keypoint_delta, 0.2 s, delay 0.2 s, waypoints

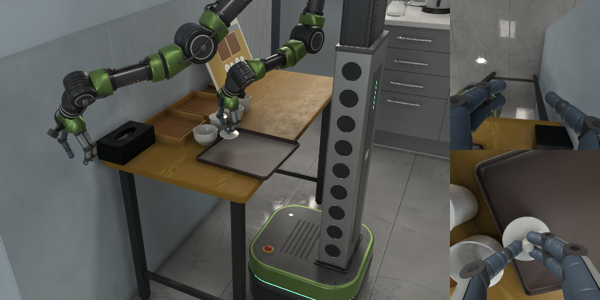R -8 752 1549, 0 100 -1, 73 0 -68, 5, tips 0 -11 145, 12 11 146, -12 12 147. L -450 654 1183, 4 100 2, -87 2 49, 52, tips 0 36 145, 12 -33 146, -12 -33 146. Base. Camera 826, -1 48 88, 100 3 0

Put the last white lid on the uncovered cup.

R550470639504500499496500505t500508497i500494498m500493498 L500500500495501501503501497t500500500i500500500m500500500 B500500500
